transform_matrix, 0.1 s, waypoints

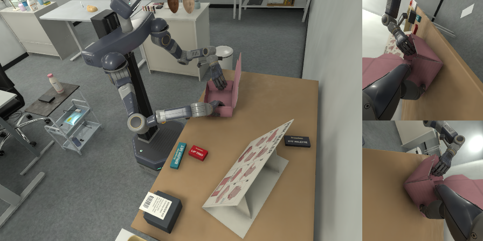R 580 -53 809, 46 27 -84, -37 92 9, 9, tips 14 52 121, 21 76 125, 4 75 125, -13 74 122, -28 86 110. L 501 198 813, 53 5 -85, -25 96 -9, 11, tips 14 -51 120, 21 -77 125, 4 -76 125, -12 -75 121, -28 -74 109. Base. Camera 906 -851 1694, -41 55 -72, 87 48 -13
right matrix: -0.805 -0.375 0.460 0.580 -0.273 0.922 0.274 -0.053 -0.527 0.095 -0.845 0.809; gripper: 0.009; thumb: 0.014 0.052 0.121; index: 0.021 0.076 0.125; middle: 0.004 0.075 0.125; ring: -0.013 0.074 0.122; little: -0.028 0.086 0.110
left matrix: -0.812 -0.247 0.528 0.501 -0.259 0.964 0.053 0.198 -0.523 -0.094 -0.847 0.813; gripper: 0.011; thumb: 0.014 -0.051 0.120; index: 0.021 -0.077 0.125; middle: 0.004 -0.076 0.125; ring: -0.012 -0.075 0.121; little: -0.028 -0.074 0.109
base: 0.000 0.000 0.000

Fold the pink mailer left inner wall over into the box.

right matrix: -0.781 -0.374 0.501 0.586 -0.348 0.926 0.148 -0.064 -0.519 -0.059 -0.853 0.814; gripper: 0.000; thumb: 0.019 0.073 0.108; index: 0.020 0.058 0.122; middle: 0.005 0.064 0.122; ring: -0.012 0.069 0.121
left matrix: -0.836 -0.246 0.490 0.501 -0.180 0.967 0.178 0.208 -0.518 0.061 -0.853 0.819; gripper: 0.001; thumb: 0.018 -0.069 0.110; index: 0.020 -0.060 0.121; middle: 0.004 -0.069 0.123; ring: -0.012 -0.071 0.121; little: -0.027 -0.074 0.109
